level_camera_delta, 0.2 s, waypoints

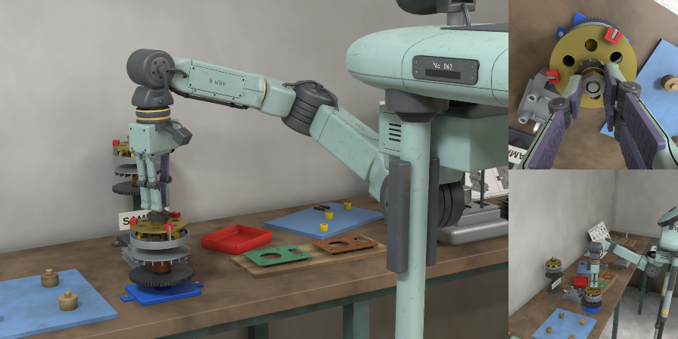R -191 391 1543, 0 100 0, -61 0 -79, 21. Base. Camera 1377, -1 21 98, 100 3 0

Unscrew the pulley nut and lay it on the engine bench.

R501500500500438500489
